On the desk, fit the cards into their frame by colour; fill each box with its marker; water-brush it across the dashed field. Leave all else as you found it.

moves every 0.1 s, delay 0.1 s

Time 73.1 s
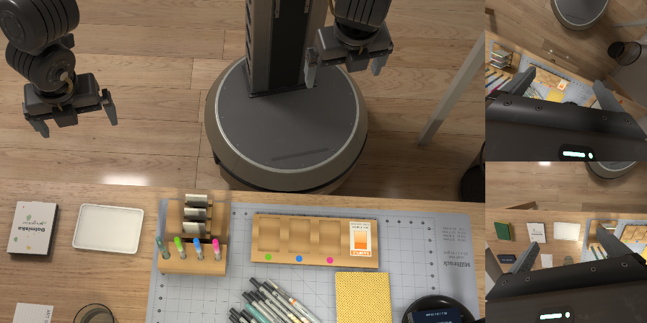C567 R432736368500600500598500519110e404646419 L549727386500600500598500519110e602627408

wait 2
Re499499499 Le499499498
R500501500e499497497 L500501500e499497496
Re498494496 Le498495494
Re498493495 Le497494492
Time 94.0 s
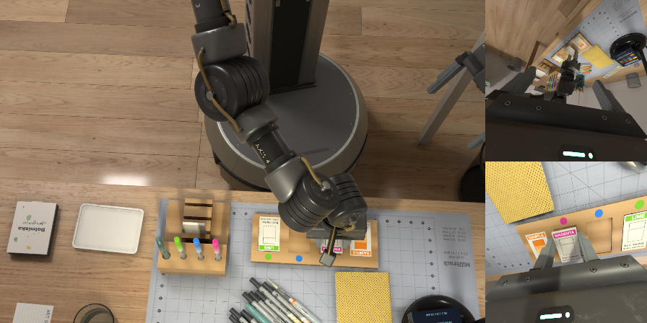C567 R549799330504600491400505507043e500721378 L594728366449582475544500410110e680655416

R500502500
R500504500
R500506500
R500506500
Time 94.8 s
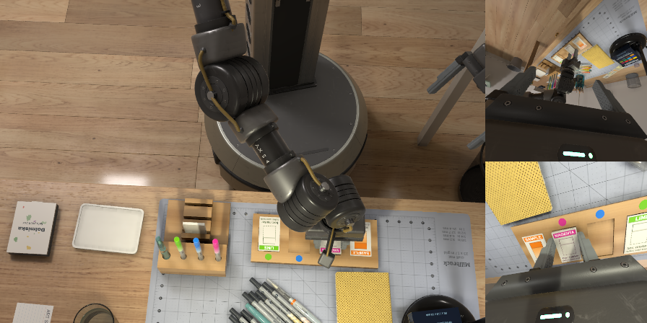C567 R549802330504600491400505507043e500722379 L594728366449582475544500410110e680655416

R500502501502500504500
R500502500503500503500
R500502500504500501500
R500502500504500500500
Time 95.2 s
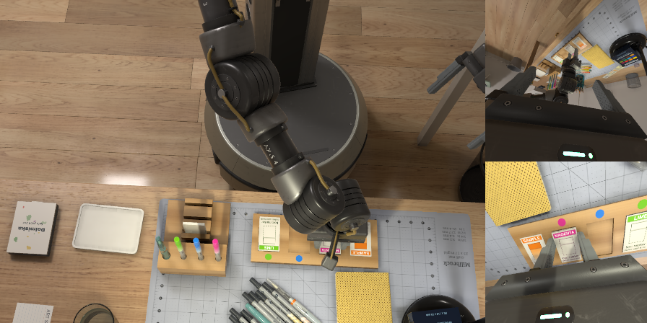C567 R549802330500600496400500507043e506717377 L594728366449582475544500410110e680655416

hold
hold
hold
R500500500500500500515
hold
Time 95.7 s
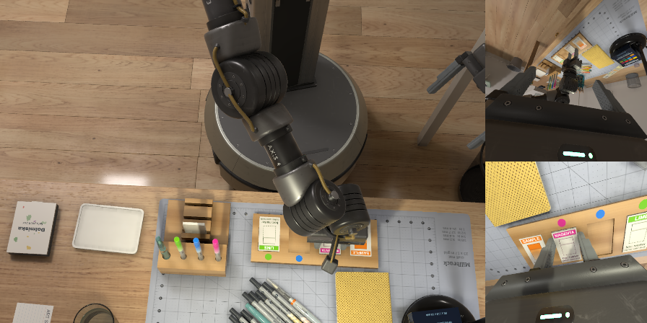C567 R549803330500600498400500507043e507716377 L594728366449582475544500410110e680655416

hold
hold
hold
R499494500
R499486501499500499500
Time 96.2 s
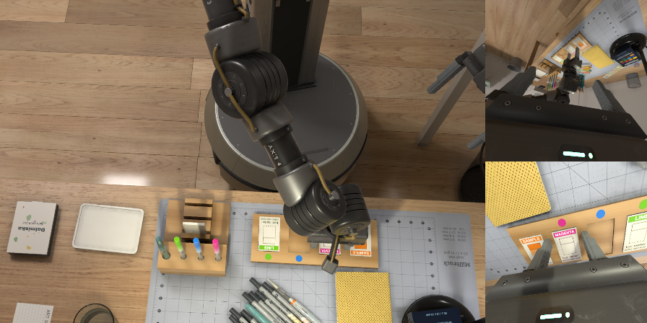C567 R549803330500600498400500507058e507716377 L594728366449582475544500410110e680655416

R499478504495500496500
R497474508491499492500
R493475511488498488500e449540519
R490476513485498486500
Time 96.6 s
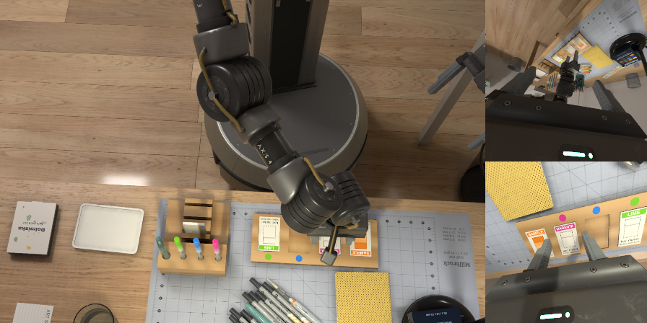C567 R548794332507599489400507506058e493725380 L594729365449582475544500410110e680655416

R486482514483497485500
R484488514481496484500
R480494514480495485500
R477495515479494486500
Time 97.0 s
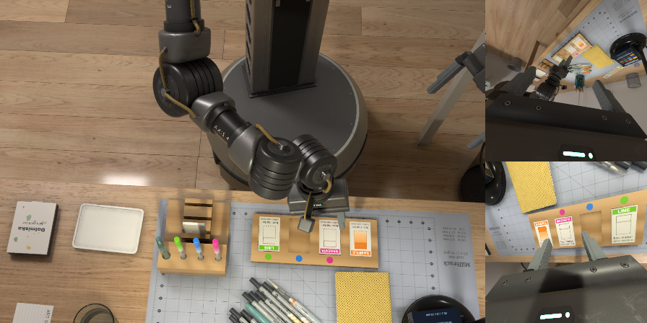C567 R544788336523593471403524500058e476736390 L594728366449582475544500410110e680655416

R474495514478493488500
R472495514477493489500
R468495512476494492500e436502550
R463495510475496495500
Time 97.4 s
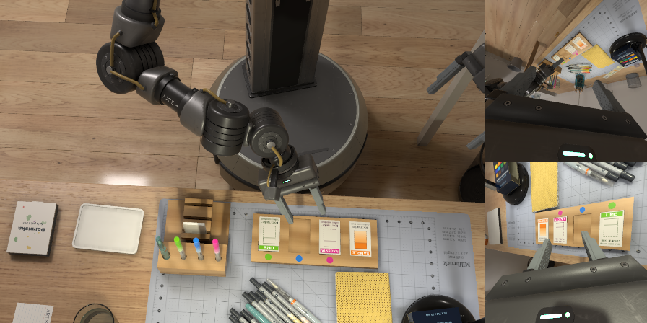C567 R535786342540576449409537483058e448742407 L594728366449582475544500410110e680655416

R457497508474499499500
R453498505474502502500
R450500503474505504500
R449501501475508506500
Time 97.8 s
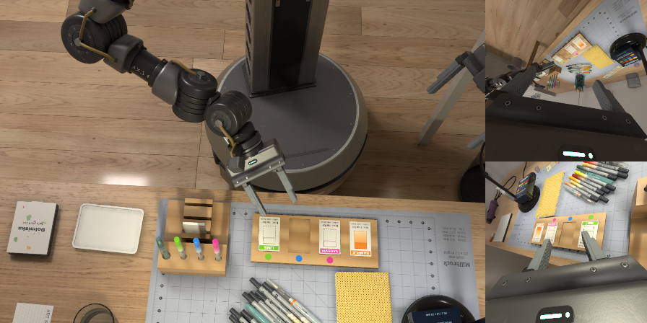C567 R520785345544556430410531469058e431742425 L594728366449582475544500410110e680655416

R448502499476512507500
R449501498478514507500
R450502497479516507500
R452503497480517507500
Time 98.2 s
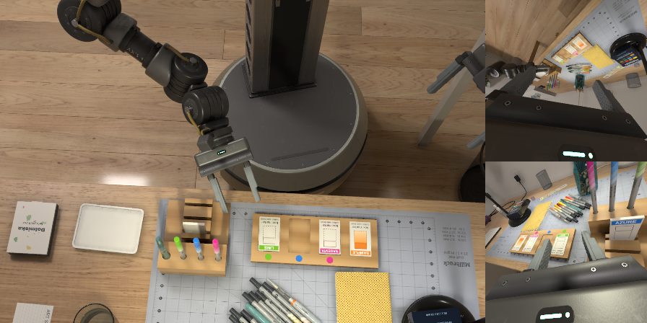C567 R499785346527532409404513475058e429745442 L594728366449582475544500410110e680655416

R457506495480518506500
R462510491481519505500
R472511490483517503500
R480510492487514503500
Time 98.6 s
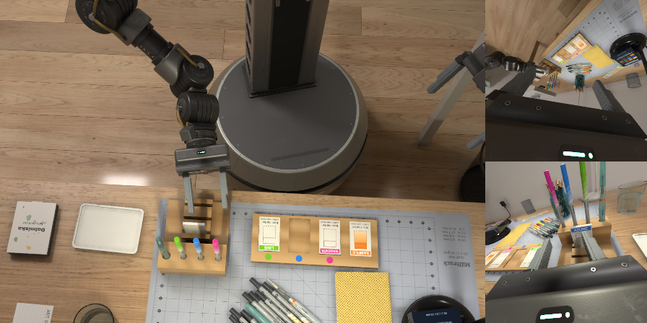C567 R484787344507512401400503493058e437750447 L594728366449582475544500410110e680655416

R488506495492509502500
R494503498496505501500
hold
hold
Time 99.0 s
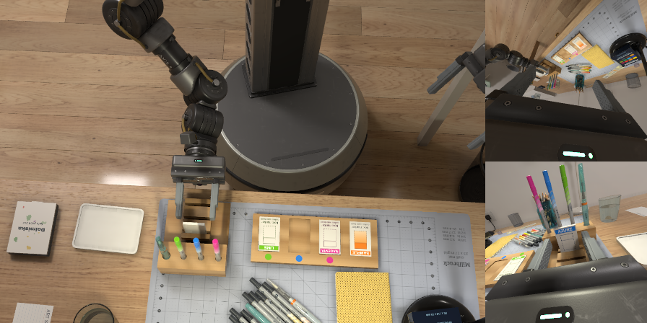C567 R479790342494500400400500506058e448755447 L594729365449582475544500410110e680655416

R500500500
hold
hold
R500500496
R499500491500501500500
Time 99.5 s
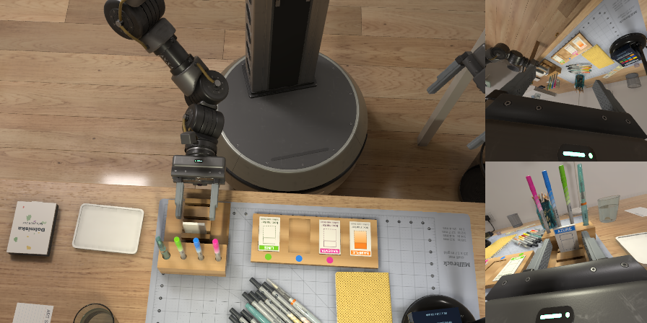C567 R479790342493500400400500507058e448755447 L594729365449582475544500410110e680655416

R499500488
R500500488
R500499492
hold
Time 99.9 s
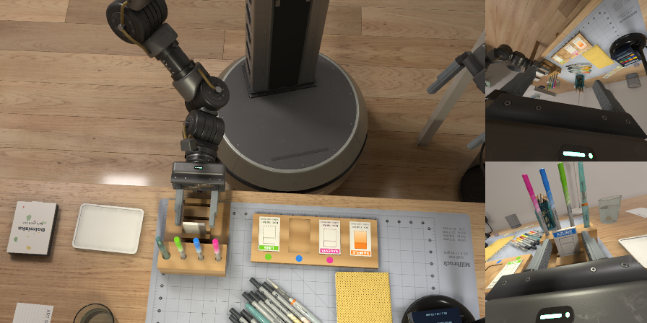C567 R479790337493499400400500507058e450756445 L594729365449582475544500410110e680655416

hold
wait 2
R500500500500500500482
hold
hold
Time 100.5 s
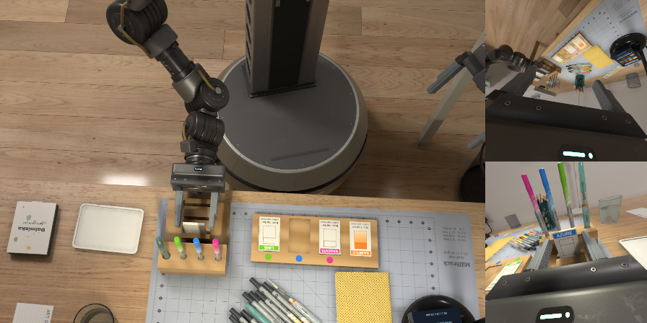C567 R479790337493500400400500507050e450755444 L594729365449582475544500410110e680655416

hold
R500497500
R500491500500500500495
R504484500501498500500
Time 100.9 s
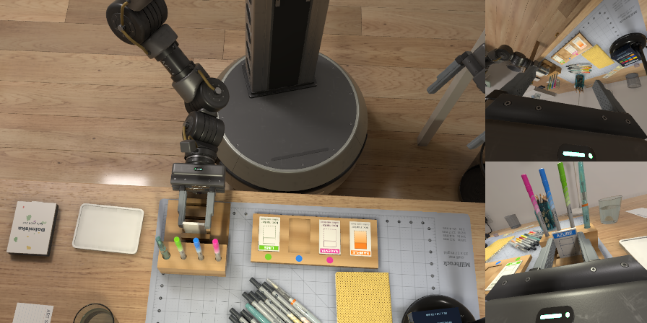C567 R479789337492500400400500508043e449755444 L594728366449582475544500410110e680655416

R512478500504495499500
R523478499508490498500
R534481499513486497500
R539487499516483497500
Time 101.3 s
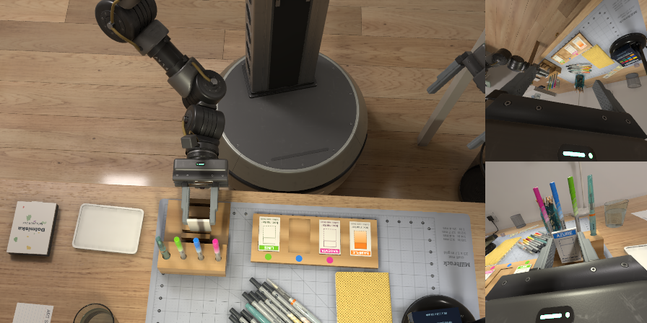C567 R483782337498505400400501502043e443753444 L594728366449582475544500410110e680655416

R540493501517481496500
R539500503518481494500
R538503504519483493500
R538505504520485493500
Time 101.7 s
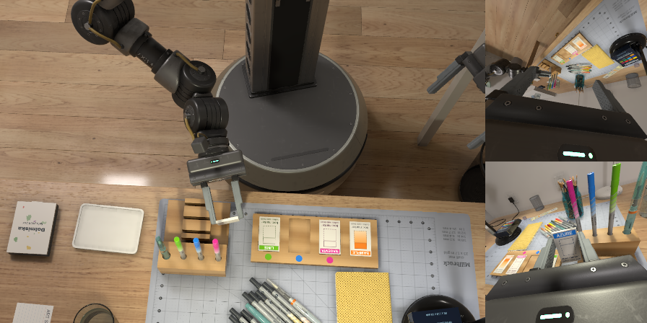C567 R500779337525528407403511477043e431745436 L594728366449582475544500410110e680655416

R539505503521486493500
R539506502523489493500
R537506500524492494500
R536508499525495495500
